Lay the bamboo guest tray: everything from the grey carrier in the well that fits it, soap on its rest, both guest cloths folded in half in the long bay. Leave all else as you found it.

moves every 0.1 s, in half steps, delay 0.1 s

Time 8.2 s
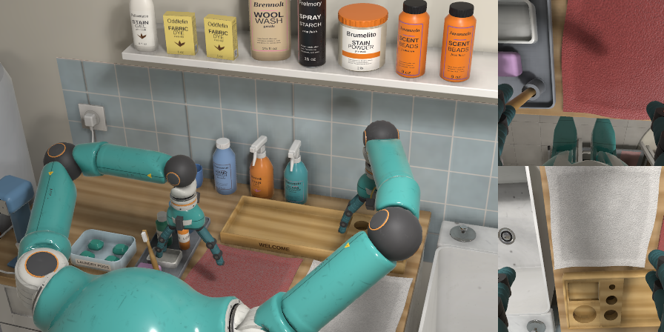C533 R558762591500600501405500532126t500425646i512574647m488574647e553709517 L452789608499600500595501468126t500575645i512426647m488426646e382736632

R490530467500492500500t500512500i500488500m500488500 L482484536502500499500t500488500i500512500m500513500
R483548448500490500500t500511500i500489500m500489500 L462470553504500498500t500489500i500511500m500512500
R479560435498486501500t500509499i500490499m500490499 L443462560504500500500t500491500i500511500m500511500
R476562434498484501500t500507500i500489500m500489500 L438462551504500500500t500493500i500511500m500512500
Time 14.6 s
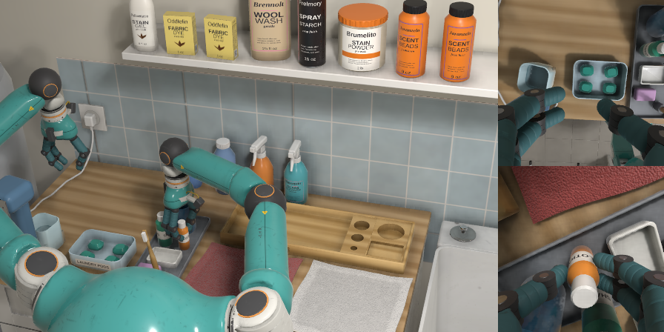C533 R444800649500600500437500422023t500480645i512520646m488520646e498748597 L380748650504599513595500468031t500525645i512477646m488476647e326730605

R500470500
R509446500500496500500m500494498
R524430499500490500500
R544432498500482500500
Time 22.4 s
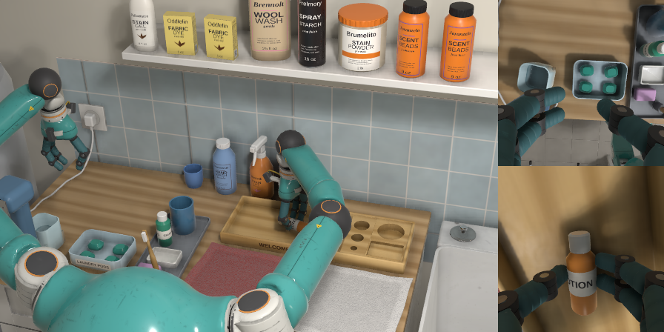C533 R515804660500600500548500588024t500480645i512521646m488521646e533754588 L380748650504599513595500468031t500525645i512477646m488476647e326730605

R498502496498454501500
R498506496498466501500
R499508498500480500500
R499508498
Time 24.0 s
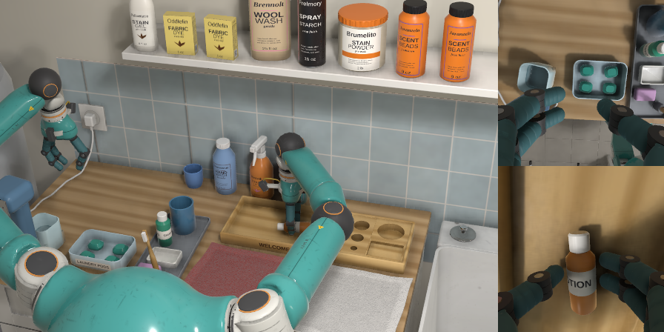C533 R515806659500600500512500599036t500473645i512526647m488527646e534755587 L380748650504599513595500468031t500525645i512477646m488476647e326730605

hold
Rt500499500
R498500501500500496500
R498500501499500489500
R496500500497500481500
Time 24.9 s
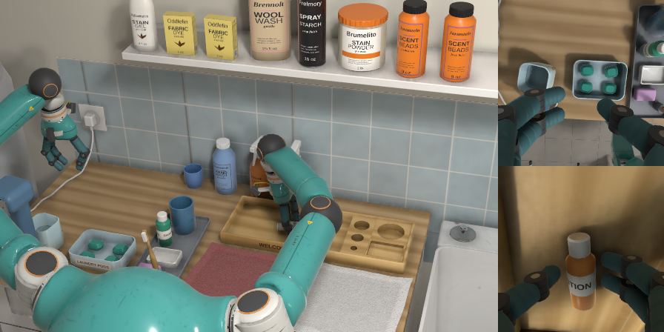C533 R514806659521598497513500599039t500471645i512528647m488527646e528753590 L380748650504599513595500468031t500525645i512477646m488476647e326730605

R498502501497500486500
R500500500499500494500
hold
hold
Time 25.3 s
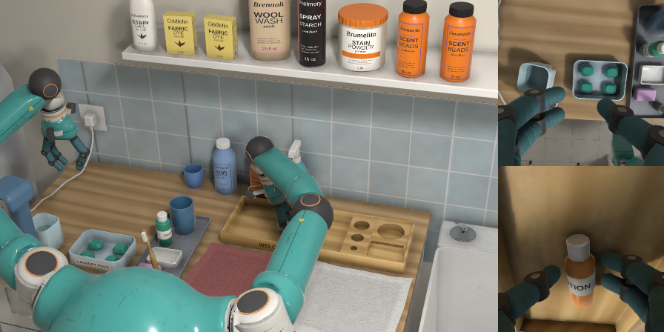C533 R514806659530595496513500599039t500471645i512528647m488527646e523752592 L380748650504599513595500468031t500525645i512477646m488476647e326730605

hold
Rt500504500i500496500m500497500
Rt500510500i500495500m500490500
Rt500507500i500495500
Rt500505500i500495500m500496500
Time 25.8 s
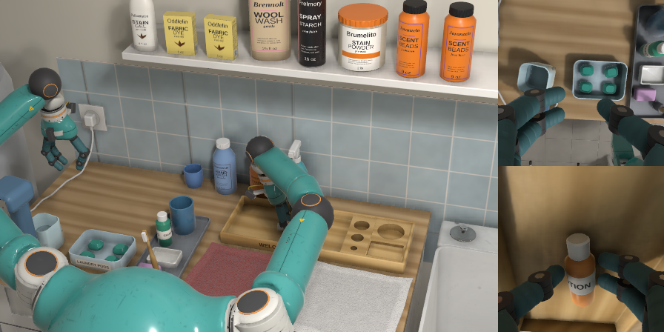C533 R514806659530595496513500599029t500477645i512524647m488522646e523752592 L380748650504599513595500468031t500525645i512477646m488476647e326730605

Rt500499500i500495500m500501500
Rt500501500i500499500m500499500
Rt500506498i500497499m500495499
Rt500512496i500494498m500491498
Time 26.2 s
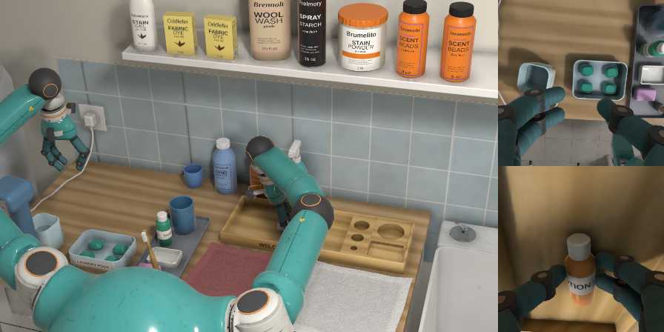C533 R514806659530595496513500599026t500478646i512521647m488521647e523752592 L380748650504599513595500468031t500525645i512477646m488476647e326730605

R500498500t500514495i500491497m500490497
R500484500
R500466500i500490497m500489497
R504448498504502500500
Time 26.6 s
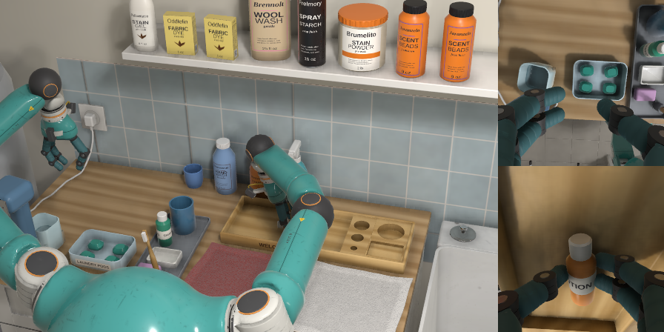C533 R514804659530595496513500599023t500480645i512521647m488520646e523752592 L380748650504599513595500468031t500525645i512477646m488476647e326730605

R509438496511506504500
R521438492521514507500
R531446487530522512500
R536454482537524515500
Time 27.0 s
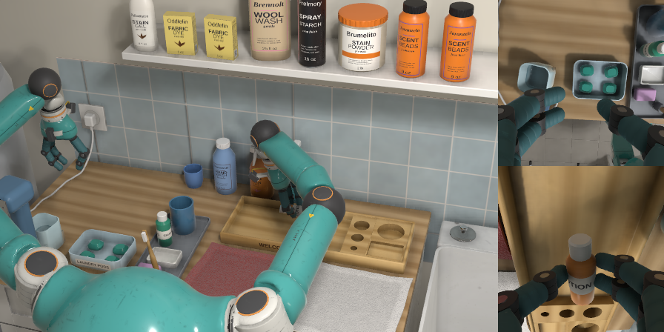C533 R517791658527596505520489597023t500480645i512521647m488519647e529745588 L380748650504599513595500468031t500525645i512477646m488476647e326730605

R538458481536524518500
R537466484535524521500
R535470485535524521500
R536476482533524521500
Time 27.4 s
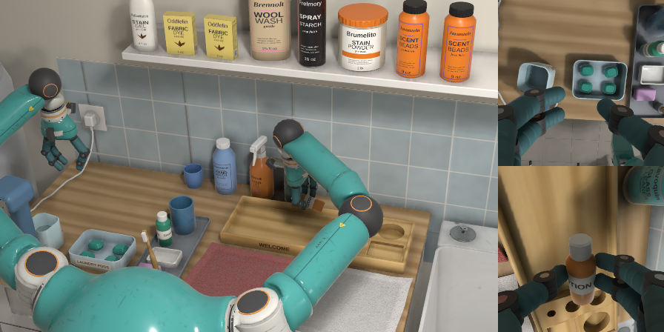C533 R524783655517595528540468586023t500480645i512521647m488519647e547743576 L380748650504599513595500468031t500525645i512477646m488476647e326730605

R536480482534524523500
R537486484533522526500
R537488484531520527500
R537492484530520528500
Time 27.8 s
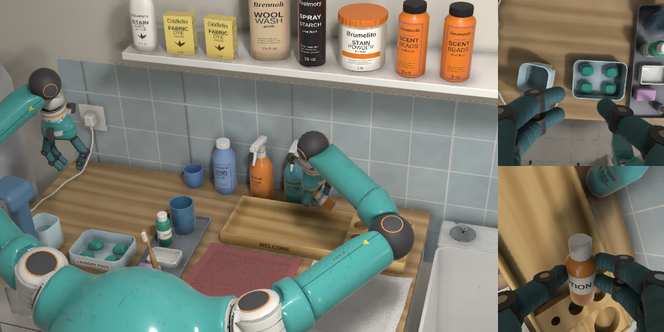C533 R532779651507587549560457567023t500480645i512521647m488519647e560745560 L380748650504599513595500468031t500525645i512477646m488476647e326730605

R537498484530520530500
R537502484530520530500
R536504482529518530500
R536508482530518532500
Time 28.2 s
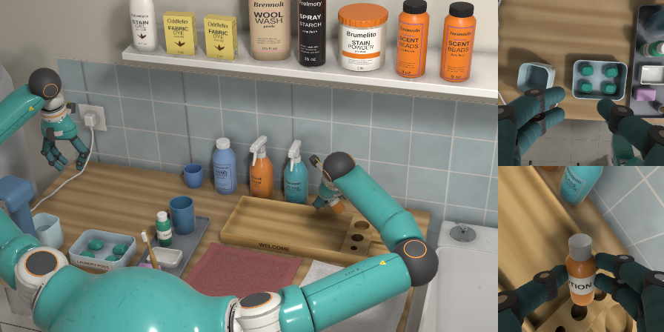C533 R539778648498574567578459547023t500480645i512521647m488519647e569748544 L380748650504599513595500468031t500525645i512477646m488476647e326730605

R537514484529516535500
R535516485529514535500
R535518485527514536500
R535520485527512536500
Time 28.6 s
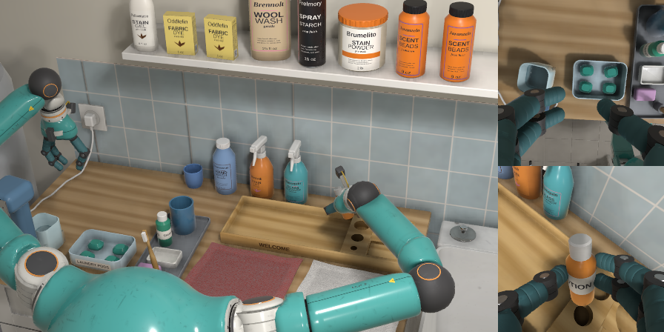C533 R547781645490557582592473530023t500480645i512521647m488519647e573750527 L380748650504599513595500468031t500525645i512477646m488476647e326730605

R535524485527510536500
R535532485525508537500
R531538487523506533500
R518542491515504521500
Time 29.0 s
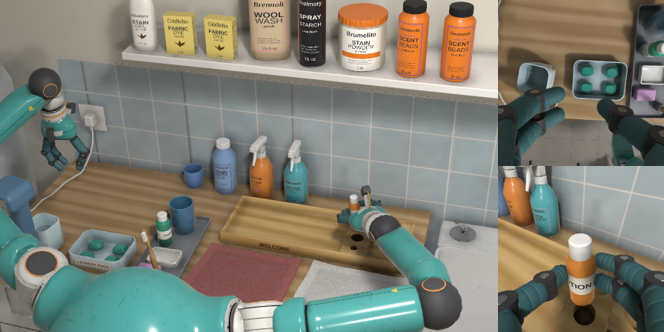C533 R554786642483537591598494520023t500480645i512521647m488519647e574750516 L380748650504599513595500468031t500525645i512477646m488476647e326730605

R507540496507502510500
R502526499
hold
hold
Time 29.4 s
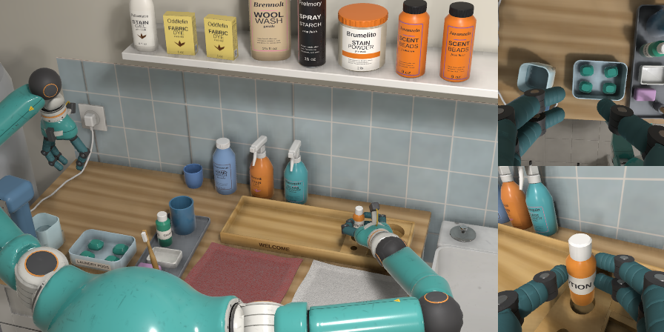C533 R556793641482531593598501519023t500480645i512521647m488519647e575757514 L380748650504599513595500468031t500525645i512477646m488476647e326730605

hold
R501506497
R501514493
R501518493
R501520497
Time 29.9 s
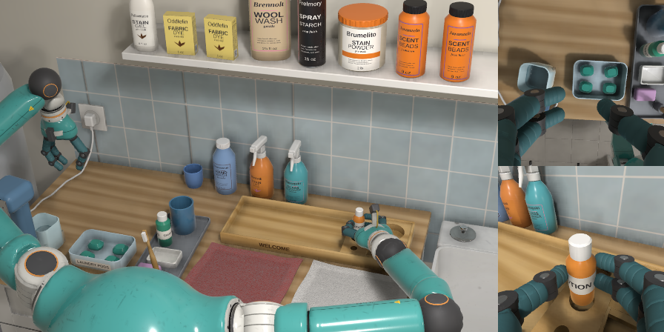C533 R556794640482531593598500519023t500480645i512521647m488519647e575758514 L380748650504599513595500468031t500525645i512477646m488476647e326730605

R500520500
R500520500
hold
R500504500
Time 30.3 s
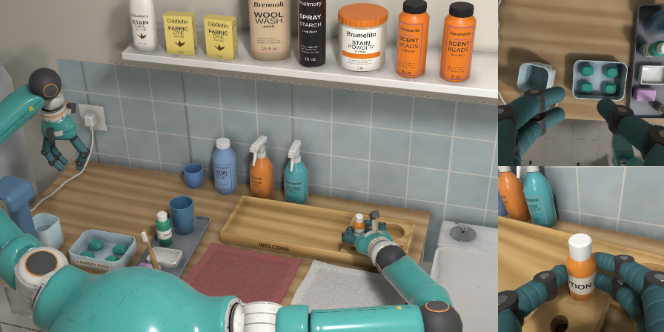C533 R556799640482531593598500519023t500480645i512521647m488519647e575762513 L380748650504599513595500468031t500525645i512477646m488476647e326730605

hold
hold
Rt500509497i500492497m500492497
R500498500t500503499i500497499m500497499
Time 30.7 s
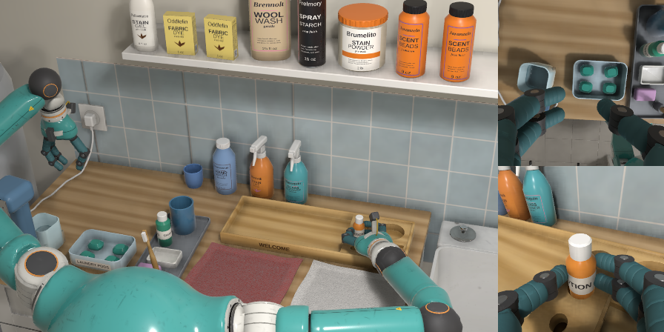C533 R556799640482531593598500519023t500480645i512521647m488519647e575763513 L380748650504599513595500468031t500525645i512477646m488476647e326730605

R500496500t500499500i500501500m500501500
R501494497t500498500i500502500m500502500
R502484486t500497500i500504500m500503500
R504474473t500496500i500504500m500504500
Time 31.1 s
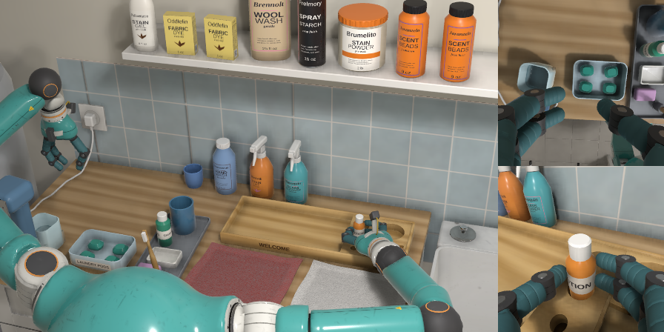C533 R556798640482531593598500519027t500478645i512522647m488521647e575762513 L380748650504599513595500468031t500525645i512477646m488476647e326730605

R509462460t500492500i500507500m500509500
R510458453
R507460456
R505468466
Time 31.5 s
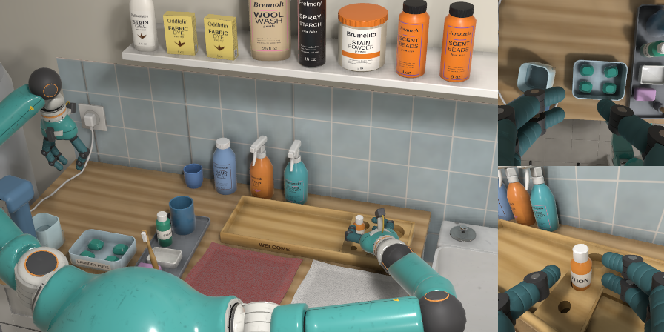C533 R558790631482531593598500519041t500470645i512529647m488529647e574750507 L380748650504599513595500468031t500525645i512477646m488476647e326730605

R502480481
hold
hold
hold
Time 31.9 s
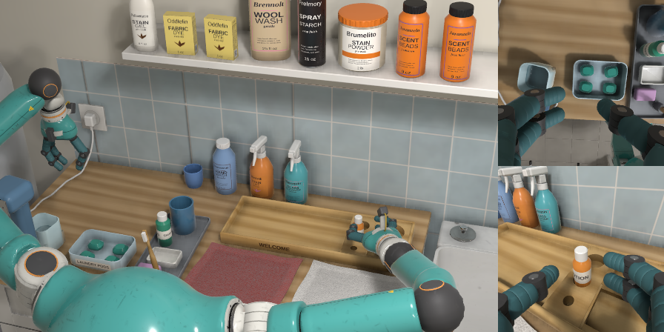C533 R558787627482531593598500519043t500469645i512530647m488530647e571740504 L380748650504599513595500468031t500525645i512477646m488476647e326730605

hold
hold
hold
R490498503497500499500t500495500i500505500m500505500
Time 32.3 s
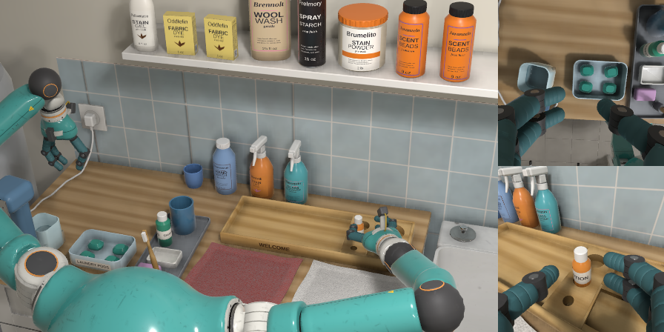C533 R558787627482531593598500519043t500469645i512530647m488530647e571741504 L380748650504599513595500468031t500525645i512477646m488476647e326730605

R476496505494500501500e503514501 Le502500499
R468494507492502502500
R449492510486504503500t500498500e513570503
R425488515481506503500e517600521
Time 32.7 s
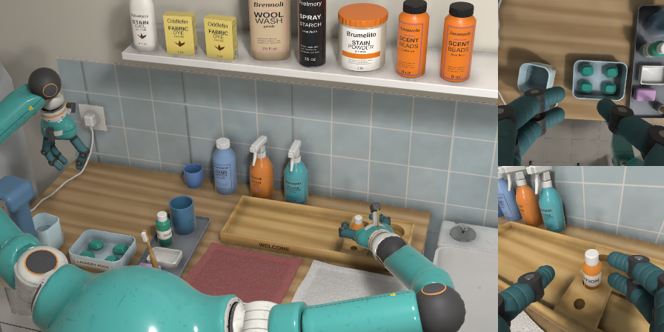C533 R553786629482536592598502518052t500465645i512534647m488535647e572743504 L380748650504599513595500468031t500525645i512477646m488476647e326730605

R406480518476508505500
R397474522475508504500
R395486523472506503500
R395486523474506502500
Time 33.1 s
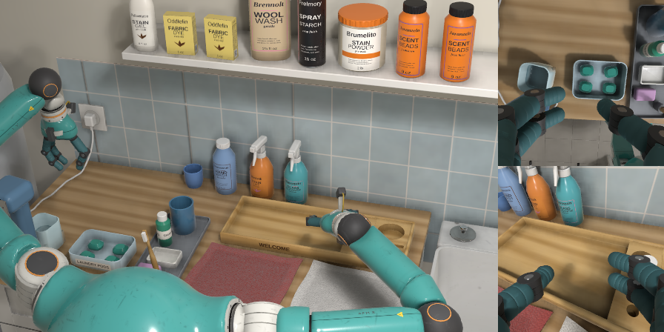C533 R533783633485550585599508512053t500464645i512534647m488535647e575762514 L380748650504599513595500468031t500525645i512477646m488476647e326730606

R397486522474508502500
R396486521474510502500
R397488522474510502500
R397490522474510502500
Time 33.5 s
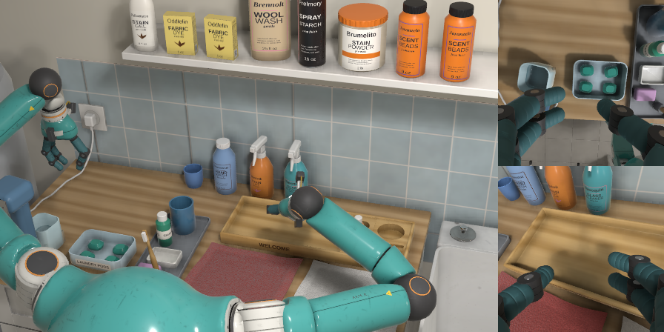C533 R511780637489565575599511504053t500464645i512535647m488535647e570770543 L380748650504599513595500468031t500525645i512477646m488476647e326730606

R396492521474510502500
R396492521474510502500
R397492522476510501500
R397494522476510501500
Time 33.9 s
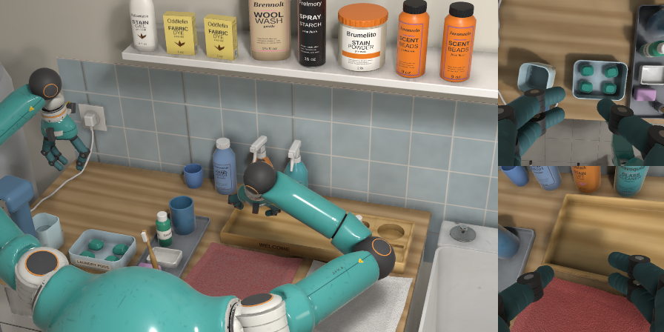C533 R488779642494578562599512494053t500464645i512535647m488535647e554766570 L380748650504599513595500468031t500525645i512477646m488476647e326730606

R397496522475510499500e399460580
R396498521475512499500e399444566
R396498521477512498500e396440552 Le498496496
R397498522477512498500e391442541
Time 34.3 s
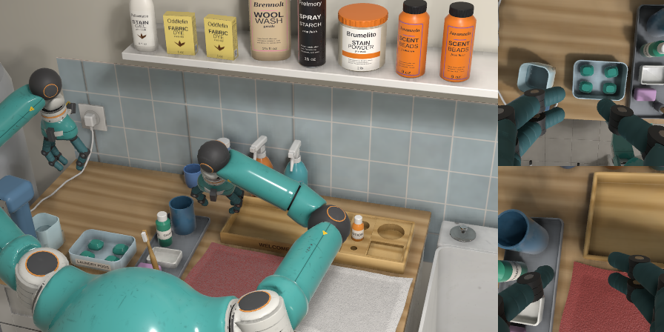C533 R466778646499589546598510484053t500464645i512535647m488535647e532757588 L380749650504599513595500468031t500525645i512477646m488476647e326731606

R397502522477512498500e385446533
R397506522477512498500e377462526
R402502522479512499500
R408502521481512498500
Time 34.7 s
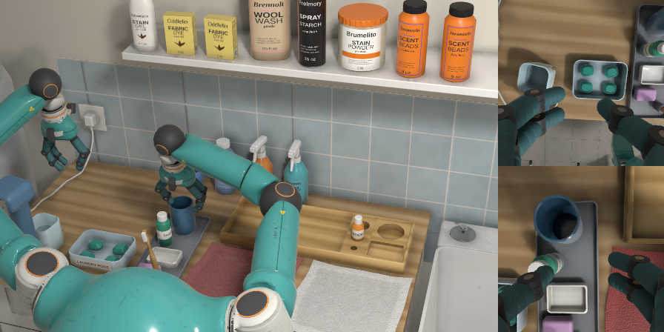C533 R444779651504596529596504474053t500464645i512535647m488535647e506746596 L380749650504599513595500468031t500525645i512477646m488476647e326731606

R432510516486510498500
R460520509492506497500
R485516505
R495506503
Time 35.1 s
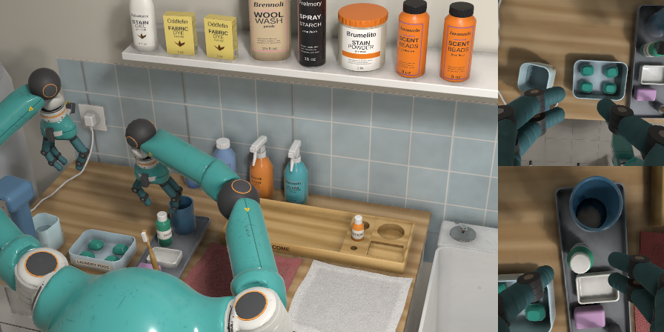C533 R431782653507598520595499468053t500464645i512535647m488535647e484744596 L380748650504599513595500468031t500525645i512477646m488476647e326731606

R501500502
hold
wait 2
R503516501
R503534501
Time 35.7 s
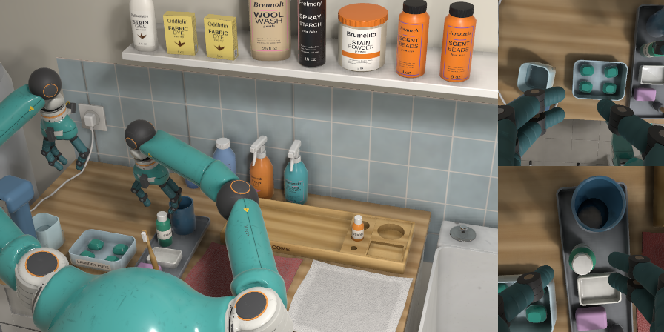C533 R431782654507598520595500468053t500464645i512535647m488535647e483744596 L380748650504599513595500468031t500525645i512477646m488476647e326731606

R503552501
R502560499
R500552500498500501500
R500536500
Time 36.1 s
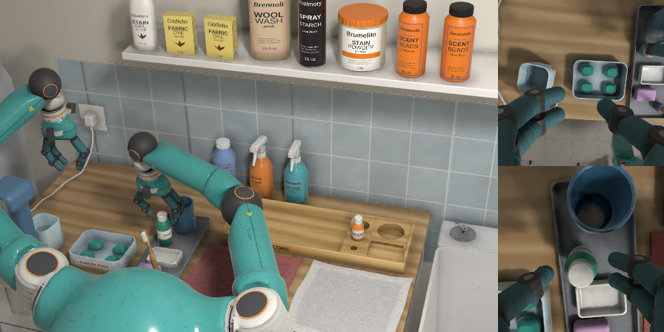C533 R431792654507598520595500468053t500464645i512535647m488535647e485750597 L380748650504599513595500468031t500525645i512477646m488476647e326731606

R499518498
hold
R500500500
hold
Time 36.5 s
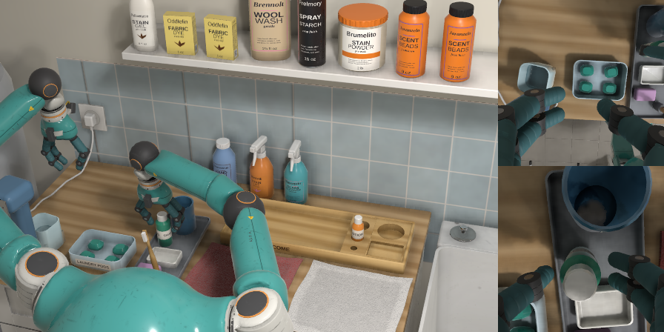C533 R431797654507598520595500467053t500464645i512535647m488535647e486752597 L380748650504599513595500468031t500525645i512477646m488476647e326731606

Rt500504500i500496500m500496500
Rt500512500i500488500m500488500
Ri500488500m500488500
Rt500502500i500498500m500498500
Rt500505499i500496499m500495499
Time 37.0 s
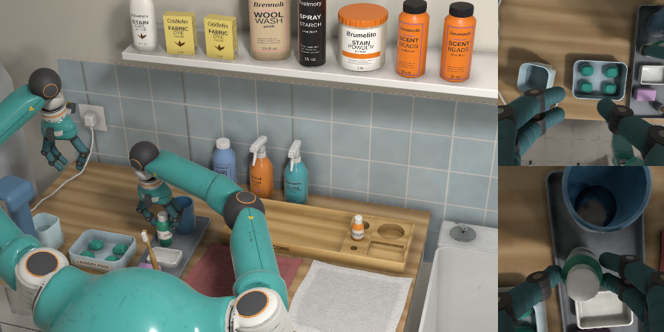C533 R431797654507598519595500467034t500474645i512525647m488525647e486752597 L380748650504599513595500468031t500525645i512477646m488476647e326731606

Rt500509498i500494498m500493498
R500498500i500492498
R500482500t500508498
R502460499m500493499
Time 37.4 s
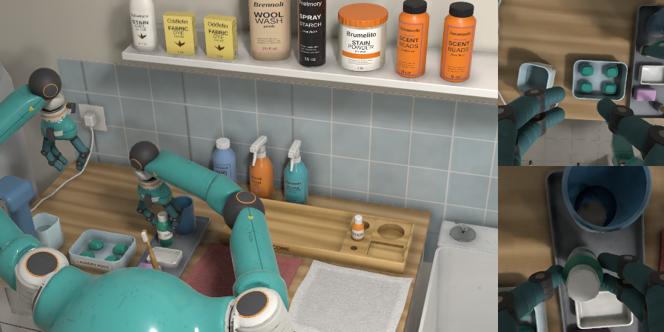C533 R431796654507598519595500468031t500476645i512524646m488524646e486752597 L380748650504599513595500468031t500525645i512477646m488476647e326731606

R507436496t500508498
R520424490
R548440476
R577466466e595476497
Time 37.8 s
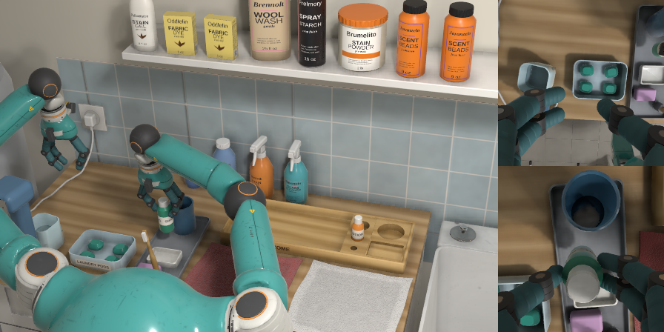C533 R434783652507598520595500468031t500476645i512524646m488524647e487746597 L380748650504599513595500468031t500525645i512477646m488476647e326731606

R598486471e613470488 Le498494496
R606492480e609480481
R606494489e598492478
R606496494e590500475
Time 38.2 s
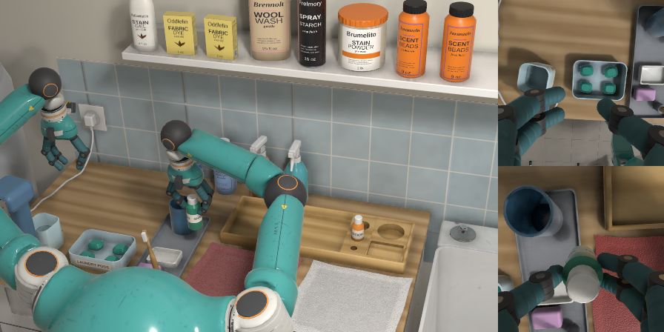C533 R455779646507598520595500468031t500476645i512524646m488524647e509741595 L380748650504599513595500468031t500525645i512477646m488476647e326730605

R607492500e582502472
R606492503e573508472
R606492505e569504468
R605492508
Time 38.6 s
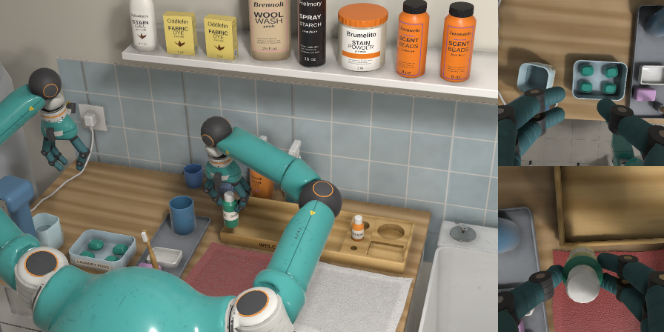C533 R478778646506598520595500468031t500476645i512524646m488524647e527741589 L380748650504599513595500468031t500525645i512477646m488476647e326730605

R606492510
R606492512
R606492512
R605494513
